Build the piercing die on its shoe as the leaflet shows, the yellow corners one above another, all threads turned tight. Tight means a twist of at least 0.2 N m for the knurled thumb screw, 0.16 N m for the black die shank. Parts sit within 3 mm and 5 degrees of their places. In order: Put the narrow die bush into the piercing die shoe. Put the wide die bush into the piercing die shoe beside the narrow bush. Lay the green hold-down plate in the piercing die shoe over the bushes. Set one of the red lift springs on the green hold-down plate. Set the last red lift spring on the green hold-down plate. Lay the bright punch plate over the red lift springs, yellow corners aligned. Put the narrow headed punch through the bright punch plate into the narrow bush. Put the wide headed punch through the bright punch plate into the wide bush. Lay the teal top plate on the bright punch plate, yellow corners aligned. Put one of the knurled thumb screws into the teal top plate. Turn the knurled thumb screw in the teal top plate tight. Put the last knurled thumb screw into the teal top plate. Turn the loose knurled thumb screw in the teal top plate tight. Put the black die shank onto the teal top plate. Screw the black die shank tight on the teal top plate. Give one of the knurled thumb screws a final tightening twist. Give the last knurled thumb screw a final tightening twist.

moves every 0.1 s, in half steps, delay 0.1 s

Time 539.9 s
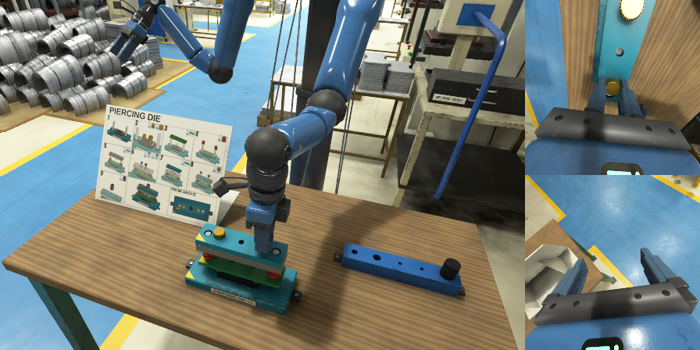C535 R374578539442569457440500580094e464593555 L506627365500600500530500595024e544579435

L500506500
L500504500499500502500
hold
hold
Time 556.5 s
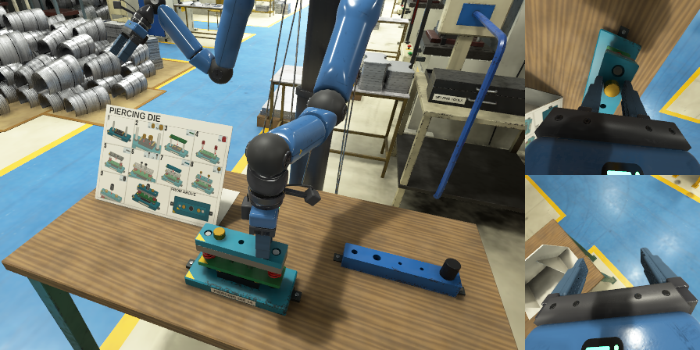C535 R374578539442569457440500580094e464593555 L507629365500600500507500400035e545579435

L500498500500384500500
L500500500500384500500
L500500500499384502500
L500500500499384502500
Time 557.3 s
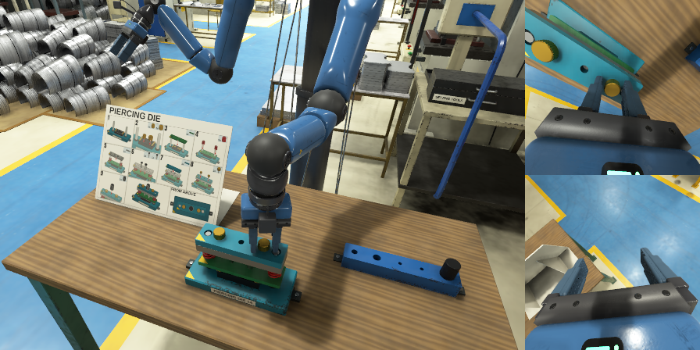C535 R374578539442569457440500580094e464593555 L506629365500600500596500528035e545579435

L500500500500384500500
L500500500500384500500
L500498500500384500500
L500498500499384502500
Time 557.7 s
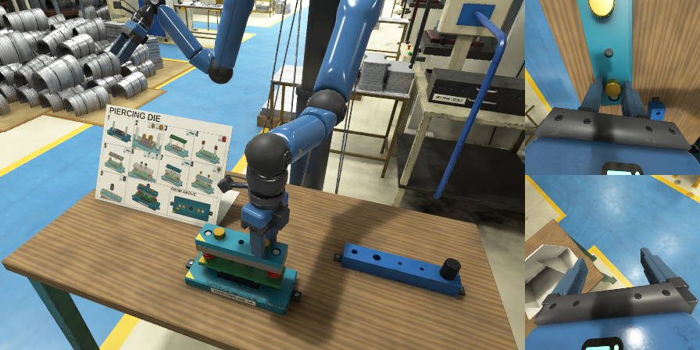C535 R374578539442569457440500580094e464593555 L506629365500600500538500593035e544579435

L500500500499384502500
L502500501500392500500
L502500501500434500500
L500500500500478500500
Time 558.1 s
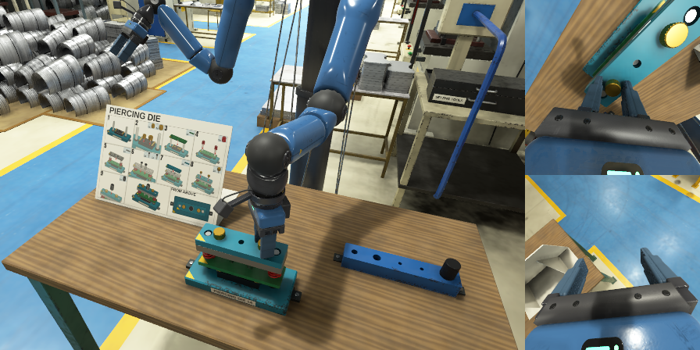C535 R374578539442569457440500580094e464593555 L506629365500600499459500591035e545579435

hold
hold
L500498500500500500465
hold
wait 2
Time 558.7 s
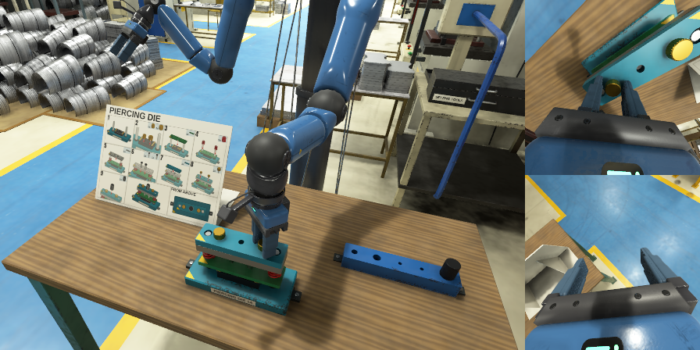C535 R374578539442569457440500580094e464593555 L506629365500600500455500589035e545579435

hold
hold
L501500498500510500500
L501500498500550500500
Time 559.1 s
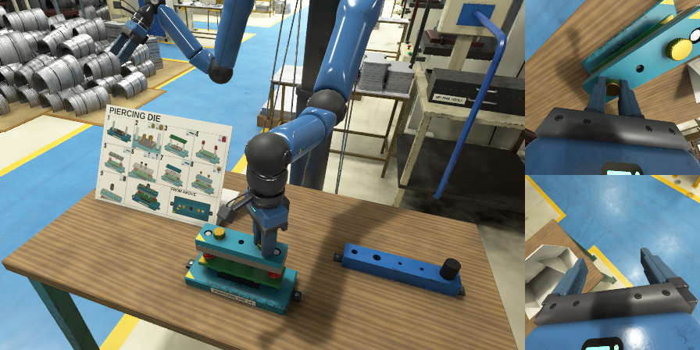C535 R374578540442569457440500580094e464593555 L506629365500600500456500590024e545579435

L501500498500594500500
L501500498500612500500
L501500498500616500500
L501500498500616500500
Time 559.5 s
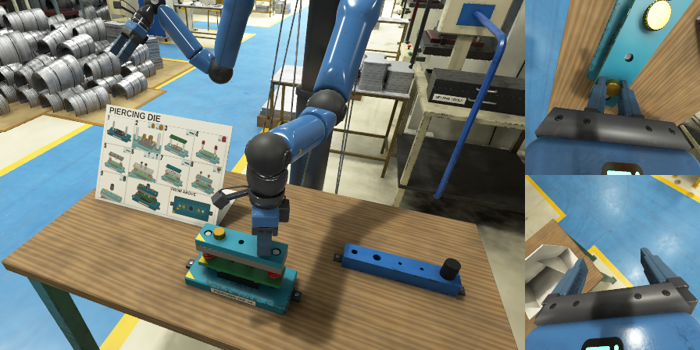C535 R374578540442569457440500580094e464593555 L506629365500600500524500597024e545579435

L501500498500616500500
L503500499500616500500
L503500499500616500500
L503500499500616500500
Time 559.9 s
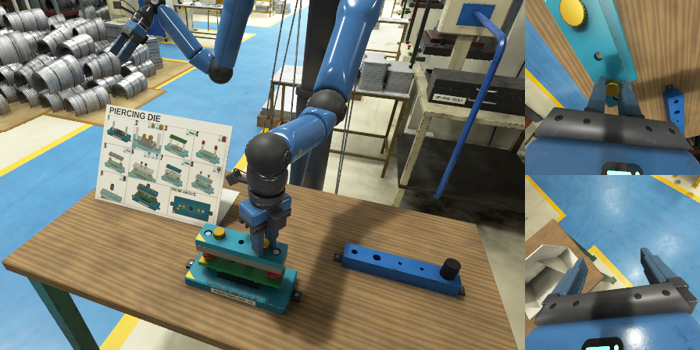C535 R374578539442569457440500580094e464593555 L506629365500600500591500542024e545579435

L503500499500616500500
L501500498500616500500
L501500498500616500500
L501500498500616500500
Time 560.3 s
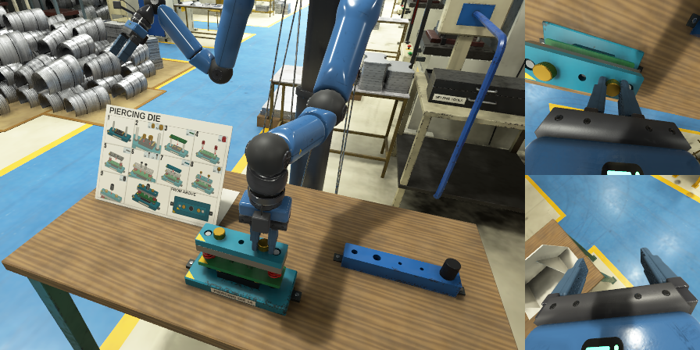C535 R374578540442569457440500580094e464593555 L506629365500600500590500456024e545579435

L503500499500616500500
L503500499500616500500
L503500499500616500500
L503500499499616502500
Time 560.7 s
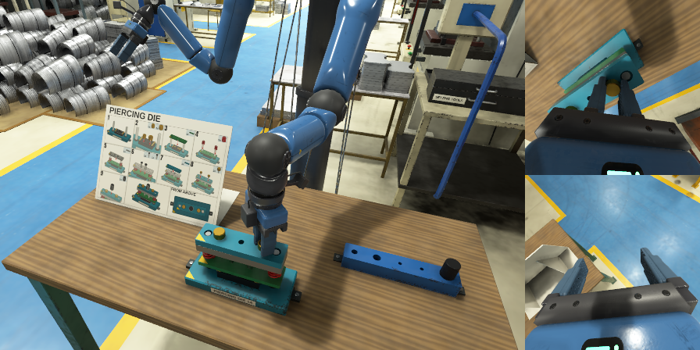C535 R374578539442569457440500580094e464593555 L506629365500600500522500402024e545579435

L503500499500616500500
L501500498500616500500
L501500498500616500500
L501500498500616500500
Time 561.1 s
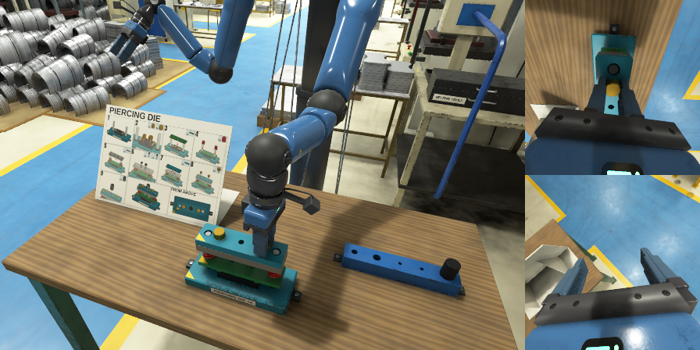C535 R374578540442569457440500580094e464593555 L506629365500600500437500422024e545579435

L501500498500616500500
L501500498499616502500
L501500498499608502510
L501500498500568500500
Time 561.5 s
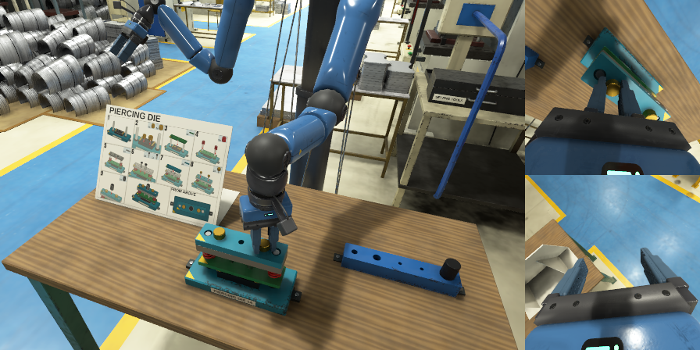C535 R374578539442569457440500580094e464593555 L506629365500600500400500499024e545579435

hold
L501500498499502502500
L502500501499492502500
L501500503500452500500
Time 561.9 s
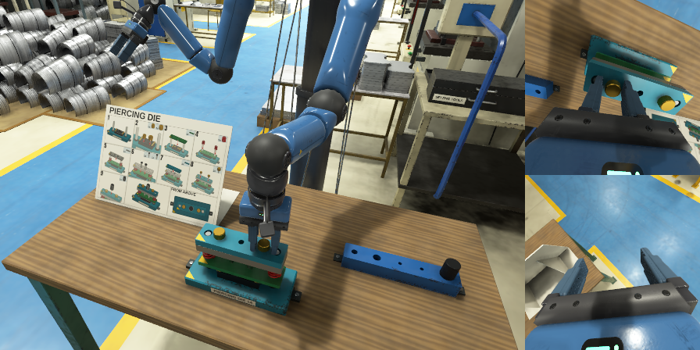C535 R374578539442569457440500580094e464593555 L507629365500600500402500518034e545579435

L499500502500410500500
L499500502500392500500
L500500500500388500500
L500500500500386500500
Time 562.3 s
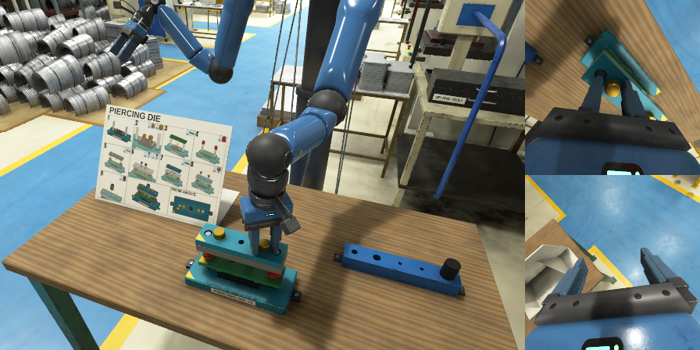C535 R374578539442569457440500580094e464593555 L507629365500600499412500452034e545579435

L500500500500388500500
L500500500502388501500
L500500500502388501500
L500500500500388500500
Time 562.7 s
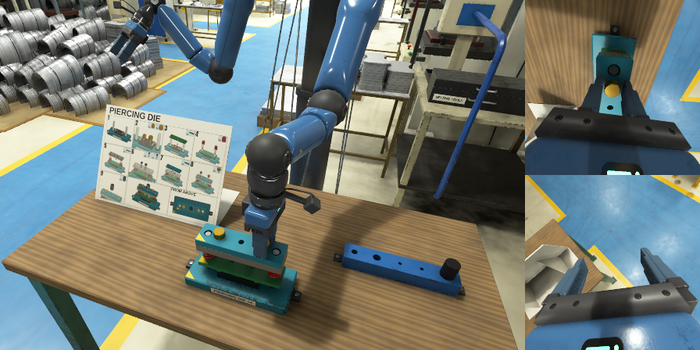C535 R374578539442569457440500580094e464593555 L507629365500600500479500402034e545579435

L500500500500386500500
L502500501500388500500
L500500500500388500500
L499500502500388500500
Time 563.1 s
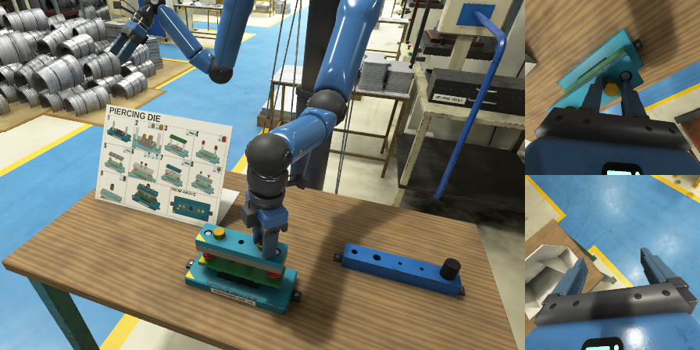C535 R374578539442569457440500580094e464593555 L507629365500600500561500421034e545579435

L500500500500388500500
L500500500500388500500
L498500499500388500500
L498500499499388502500
